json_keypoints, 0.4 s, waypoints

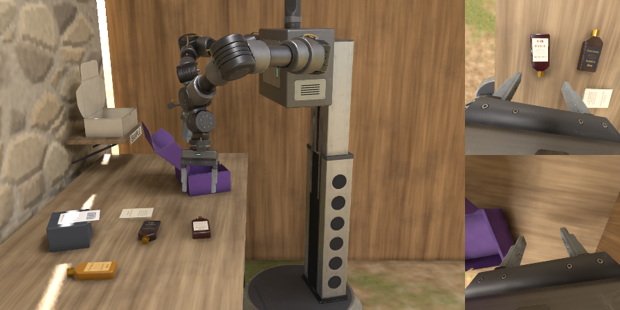R 440 -264 131, 17 2 -99, 12 -99 0, 70. L 477 350 119, 10 22 -97, 94 -33 2, 81. Base. Camera 655 1681 617, -20 -94 -28, -98 22 -2
{"right": {"points": [419.7, -266.8, 249.6, 434.2, -219.7, 131.4, 444.9, -308.9, 131.3]}, "left": {"points": [465.0, 323.0, 235.2, 524.5, 332.6, 119.7, 428.9, 366.5, 117.9]}, "base": [0.0, 0.0, 0.000]}

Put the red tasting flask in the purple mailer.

{"right": {"points": [419.6, -267.5, 249.8, 434.4, -220.5, 131.5, 445.0, -309.6, 131.5]}, "left": {"points": [485.6, 379.8, 228.3, 539.3, 399.6, 110.6, 435.3, 409.1, 111.1]}}
